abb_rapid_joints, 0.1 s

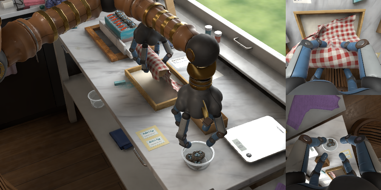R joints -28 95 91 112 86 87 -16, 591 -468 203, 0 0 -100, -39 92 0, 68, tips 0 -44 179, 44 0 179, 0 43 179, -44 0 179. L joints 27 90 -96 97 -92 84 24, 689 36 139, 1 0 -100, 70 -72 1, 72, tips 0 46 179, 45 3 179, -2 -46 179, -47 -4 180. Torso joints 392. Base. Camera 134 -1141 965, 32 73 -61, 90 -43 -4
T_ROB_R: MoveAbsJ [-28.4,94.8,91.1,111.7,86.4,87.3,-16.3], vmax, fine, tool0;
T_ROB_R: g_MoveTo 67.8;
T_ROB_R: Set_thumb [0.0,-44.0,179.3];
T_ROB_R: Set_index [44.0,-0.3,178.6];
T_ROB_R: Set_middle [0.1,43.4,179.3];
T_ROB_R: Set_ring [-43.5,0.0,178.8];
T_ROB_L: MoveAbsJ [27.1,90.0,-95.6,96.8,-91.5,83.8,24.1], vmax, fine, tool0;
T_ROB_L: g_MoveTo 72.4;
T_ROB_L: Set_thumb [0.0,46.1,179.2];
T_ROB_L: Set_index [45.3,2.9,179.1];
T_ROB_L: Set_middle [-2.3,-45.9,179.1];
T_ROB_L: Set_ring [-47.2,-3.6,179.8];
Set_torso [392.2];
Set_base [0.0,0.0,0.0];

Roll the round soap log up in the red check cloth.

T_ROB_R: g_MoveTo 67.5;
T_ROB_R: Set_thumb [0.0,-43.8,178.7];
T_ROB_R: Set_index [44.1,-0.4,178.5];
T_ROB_R: Set_middle [0.2,43.6,179.3];
T_ROB_R: Set_ring [-43.1,0.1,178.8];
T_ROB_L: MoveAbsJ [27.7,91.8,-94.2,99.2,-89.3,85.6,26.2], vmax, fine, tool0;
T_ROB_L: g_MoveTo 57.1;
T_ROB_L: Set_thumb [0.0,42.9,178.1];
T_ROB_L: Set_index [41.9,0.0,178.0];
T_ROB_L: Set_middle [0.0,-42.2,178.0];
T_ROB_L: Set_ring [-42.8,-0.1,178.5];
Set_base [-0.1,0.1,0.0];
